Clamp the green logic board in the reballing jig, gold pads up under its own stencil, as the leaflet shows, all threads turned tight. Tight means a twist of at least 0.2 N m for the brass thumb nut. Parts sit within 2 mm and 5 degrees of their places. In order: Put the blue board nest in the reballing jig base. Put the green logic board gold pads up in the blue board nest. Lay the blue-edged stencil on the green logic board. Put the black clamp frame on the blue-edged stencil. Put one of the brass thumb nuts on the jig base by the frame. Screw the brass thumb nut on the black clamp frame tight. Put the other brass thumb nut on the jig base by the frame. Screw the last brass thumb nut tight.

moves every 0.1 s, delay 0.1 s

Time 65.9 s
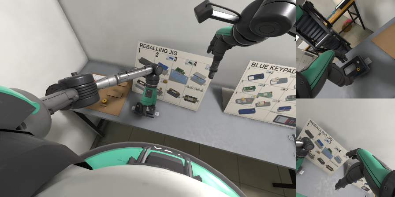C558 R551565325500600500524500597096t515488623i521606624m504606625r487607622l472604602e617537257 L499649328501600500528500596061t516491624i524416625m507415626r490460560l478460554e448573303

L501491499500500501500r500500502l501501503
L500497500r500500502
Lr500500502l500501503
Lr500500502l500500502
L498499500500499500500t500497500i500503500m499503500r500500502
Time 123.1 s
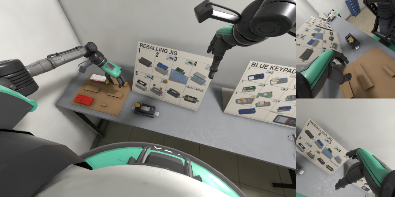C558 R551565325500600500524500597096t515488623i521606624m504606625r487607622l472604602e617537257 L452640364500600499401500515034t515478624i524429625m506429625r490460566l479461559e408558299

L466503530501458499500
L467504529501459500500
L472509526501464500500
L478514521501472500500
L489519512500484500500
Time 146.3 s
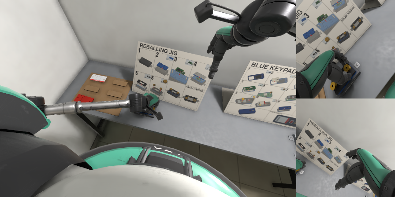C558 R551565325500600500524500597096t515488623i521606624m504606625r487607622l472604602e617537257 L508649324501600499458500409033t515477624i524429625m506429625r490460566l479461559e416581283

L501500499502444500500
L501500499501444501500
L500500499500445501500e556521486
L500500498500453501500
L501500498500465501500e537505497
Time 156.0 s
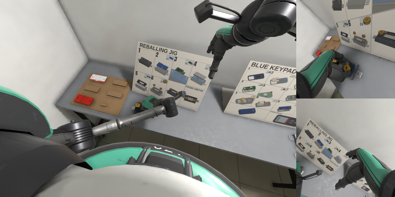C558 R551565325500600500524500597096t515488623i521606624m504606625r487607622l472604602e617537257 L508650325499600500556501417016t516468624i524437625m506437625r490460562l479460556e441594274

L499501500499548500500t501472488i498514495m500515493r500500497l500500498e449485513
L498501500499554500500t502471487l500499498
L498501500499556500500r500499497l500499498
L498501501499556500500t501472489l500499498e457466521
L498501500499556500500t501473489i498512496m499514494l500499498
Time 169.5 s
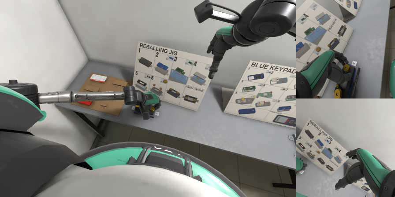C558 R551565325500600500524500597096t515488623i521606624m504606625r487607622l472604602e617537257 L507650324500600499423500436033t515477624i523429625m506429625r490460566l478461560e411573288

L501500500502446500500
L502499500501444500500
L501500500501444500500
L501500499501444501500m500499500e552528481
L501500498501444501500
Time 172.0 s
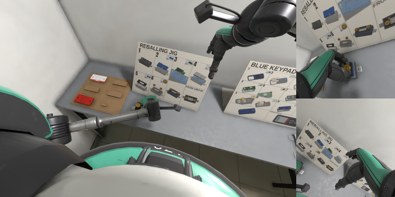C558 R551565325500600500524500597096t515488623i521606624m504606625r487607622l472604602e617537257 L508650324499600500487500401014t517467623i524437625m505439624r490460559l479460553e423587278

L499500501499551500500
L499501501499551500500t501467484r500499499l500499498e472466524
L499501500499551500500
L500501500498546500500
L500501500498539500500t500468484m501514494r500499499
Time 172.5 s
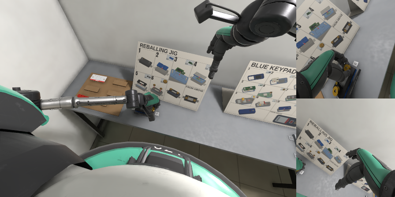C558 R551565325500600500524500597096t515488623i521606624m504606625r487607622l472604602e617537257 L507650324499600501413500450014t518466623i524437625m504439624r490459557l478459551e411570291

L500500499498535500500e507468531
L500500499499534500500
L499500500499533500500
L499500499499532500500
L500500499499535500500
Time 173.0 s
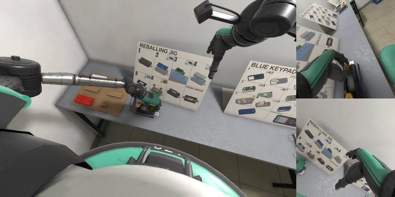C558 R551565325500600500524500597096t515488623i521606624m504606625r487607622l472604602e617537257 L507650325500600501401500510014t517466623i524436625m505438624r490458556l478459551e416559304

L500499499498539500500
L500499499498539500500t500469485r499499500
L500499499499536500500
L500499499500531500500
L500499499500526500500
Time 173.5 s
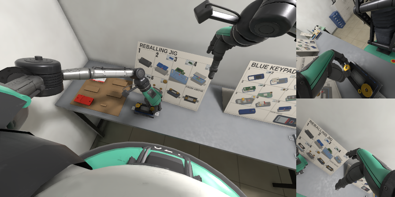C558 R551565325500600500524500597096t515488623i521606624m504606625r487607622l472604602e617537257 L507651325501600500428501569014t518466623i524436625m505438624r490457556l478459551e429563307

L500498498500517500500
L499498498t498469486m501513494
L499499498500502501500
Lt496470485m501512494
Lt496470486i497517494m500511495
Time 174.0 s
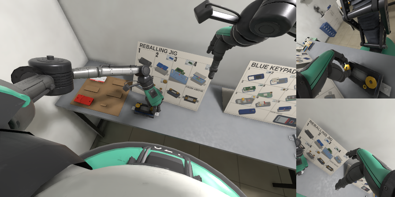C558 R551565325500600500524500597096t515488623i521606624m504606625r487607622l472604602e617537257 L507651325501600499439501579014t519467624i524437625m506439624r490457556l478459551e434563308

L498498499500509501500e507496504
L498498499500520500500
L498499499500518500500
L498498499t495471487
L498498499501503501500i497517494
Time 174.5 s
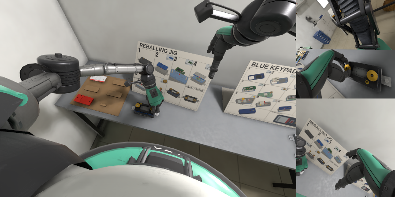C558 R551565325500600500524500597096t515488623i521606624m504606625r487607622l472604602e616537257 L507650325501600499456501590014t518467623i524436625m505439624r490457556l478459551e439562309

hold
Lt498475489i498515494m500510495
Lt497488496i499507498m501505498
Lt500501500i501500500m501500500
Li500499500m501499500
Lt499501500i500498500m500498500
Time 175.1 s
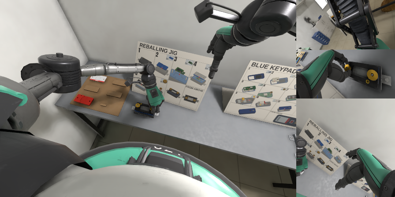C558 R551565325500600500524500597096t515488623i521606624m504606625r487607622l472604602e617537257 L507650325501600499457501590017t519469624i524435625m505438625r490457556l478459551e439562309

Lt499501500i499498500m500498500
Lt500503500i500496500m500496500
Lt498509500i500494500m501492500r500501502l500501504
Li500496500m501492500r500502506l500501503
Lt497505500m501495500r500501504l501502506
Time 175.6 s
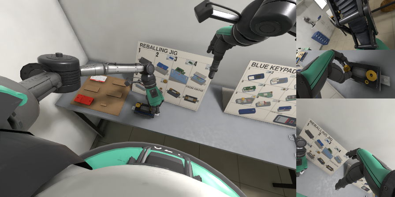C558 R551565325500600500524500597096t515488623i521606624m504606625r487607622l472604602e617537257 L507650325500600500457501590032t517476624i524429625m506429625r490458559l478460553e439562310

L500499500500499500500m501499500l501500503
L500492500500497500500r500500502l500500503
L500483500500493500500l500500502
L500481500500485500500r500500502
L499485500500478500500r500500502l501500502e474491498
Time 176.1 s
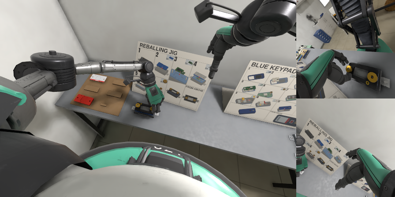C558 R551565325500600500524500597096t515488623i521606624m504606625r487607622l472604602e617537257 L507644326500600500447500585034t515478624i524429625m506428625r490459563l478460558e433560310

L488481501500479500500r500500502
L473470504500486500500r500500502l501500501
L465463505500493500500
L463462505r500501501
L466466504
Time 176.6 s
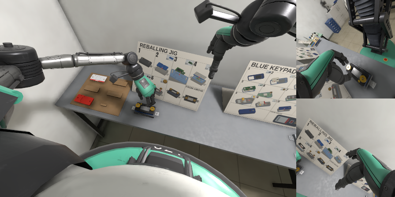C558 R551565325500600500524500597096t515488623i521606624m504606625r487607622l472604602e617537257 L494629328500600500429500570034t515478624i524429625m507428625r490459565l479460559e413551306

L471471504499500500500r500501501
L478477504e483486493
L483483503e488488495
L490490501
L496496501
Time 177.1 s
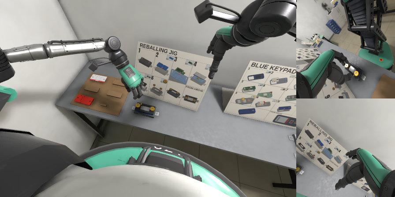C558 R551565325500600500524500597096t515488623i521606624m504606625r487607622l472604602e617537257 L482618329500600500429500570034t515478624i524429625m507428625r490460566l479460559e404544302

L499499500500500500500
L500500500
hold
L508506499
L517515497500499500500
L527524496500498500500
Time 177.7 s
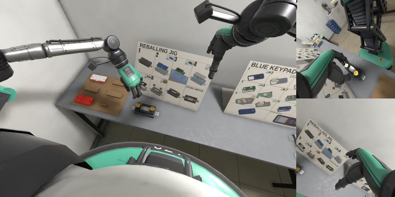C558 R551565325500600500524500597096t515488623i521606624m504606625r487607622l472604602e617537257 L485619329500600500428500570034t515478624i524429625m507428625r490460566l479460559e407546303

L534530495500498500500
L537533494500498500500
L538534494501497500500e531518509
L532533495e528516506
L522531496e523516502
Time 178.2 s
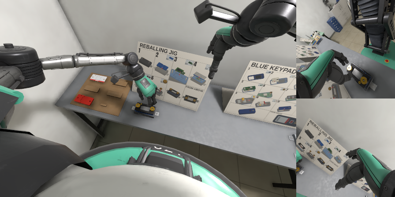C558 R551565325500600500524500597096t515488623i521606624m504606625r487607622l472604602e617537257 L503636326500600499426500567034t515478624i524429625m507428625r490460566l479460559e422556308

L511527498500499499500e515513499
L504522499
L500517500
L500513500501500500500
L500508500
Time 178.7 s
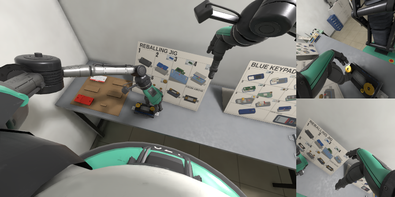C558 R551565325500600500524500597096t515488623i521606624m504606625r487607622l472604602e617537257 L507649325500600499425501566034t515478624i524429625m507428625r490460566l479460559e428562307

L500503500
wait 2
Li500501500m500501500
Lt500494500i500506500m500506500
Lt500489500i500512500m500512500
hold
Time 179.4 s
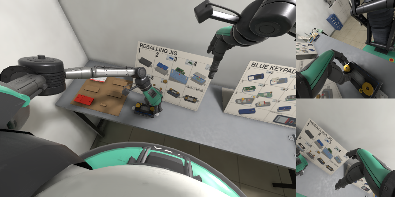C558 R551565325500600500524500597096t515488623i521606624m504606625r487607622l472604602e617537257 L507650325500600500425500566028t515475624i524432625m507431625r490460566l479460559e428562307

Lt500495499i500502499m500502499
Lt502484494i498507497m499506496r500499498l500500498
Lt504470487i497513494m499512493r500500497
Lt504467484i497517493m499516492l501500497
Lt505467485i497520493m499518492r500500497
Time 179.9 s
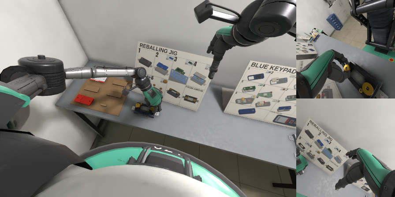C558 R551565325500600500524500597096t515488623i521606624m504606625r487607622l472604602e617537257 L507650325500600500425500566016t515467623i523436625m506436624r490460564l479460558e428562307

L500499500500508500500r500500497l501499498
L501498500500518500500i498520493l500500498
L500498500500524500500r500500497l500500498
L500499501500526500500
L500499500500526501500t502468484m501515493r500499497l500499498
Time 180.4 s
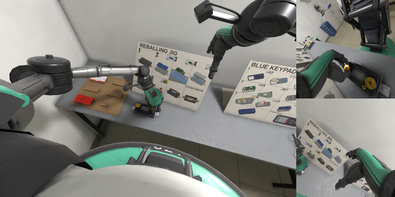C558 R551565325500600500524500597096t515488623i521606624m504606625r487607622l472604602e617537257 L507650325501600500446501584013t518467623i525438625m504438624r490460560l479460554e437563309

L500498500500526501500t499469485l500499498e527496506
L500498500500526501500
L499498500500526500500t494471486m501512494r500499498l500499498
L498498500500519500500
Lt491473487i496518493m501510495r500499499
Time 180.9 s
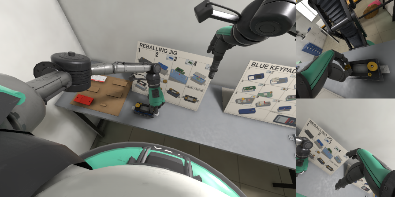C558 R551565325500600500524500597096t515488623i521606624m504606625r487607622l472604602e616537257 L508650325501600499490501599012t524466623i525437625m505441624r490459557l478459551e450562310

Lt490473488r500498499
Lt489474488
Lt494477490i497517494m500509495
Lt495489496i499508498m500504498r500501500
Lt501500500i501500500m501500500
Lt500501500i500499500m501499500
Lt500502500i500499500m501498500
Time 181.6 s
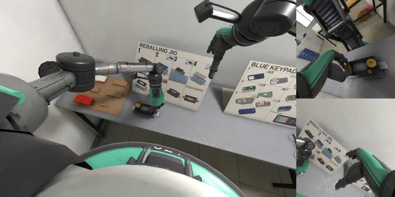C558 R551565325500600500524500597096t515488623i521606624m504606625r487607622l472604602e617537257 L508650326501600500493501600015t524467623i525435626m505440625r490458556l478458551e450562310

Lt499502500i499499500m500498500
Lt499504500i500497500m500496500
Lt496508501i500493499m501491500r500501502l500501504
Lt494508501i500495500m501491500r500501506l500501503
Lt494506501i500498500m502493500l501502506
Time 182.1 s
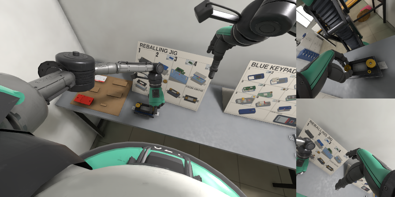C558 R551565325500600500524500597096t515488623i521606624m504606625r487607622l472604602e617537257 L508650326500600500493500600027t522473624i524429625m505432625r490459557l478459553e450562311

Lt495503500m501498500l500500503
L500492499500497500500t497501500r500500502l500500503
L500482499500493500500m500501500r500500502l500500502
L499481500500486500500
L499486500500478500500r500500502e474493501
